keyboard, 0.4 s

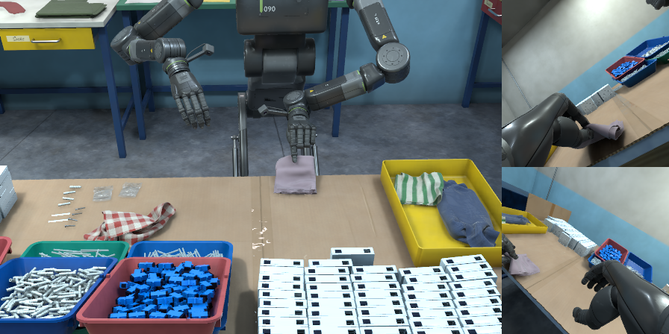R -135 645 1255, 26 93 -28, 26 -34 -90, 44, tips 15 17 124, 21 77 125, 4 76 125, -13 77 122, -27 79 109. L 112 749 1228, -3 68 -73, -2 73 68, 0, tips 14 -37 126, 16 -52 126, 6 -45 63, -10 -43 56, -22 -42 51. Base. Camera 808, -1 53 85, 100 1 0

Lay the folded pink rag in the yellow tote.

L> d5 r33 s19 i11
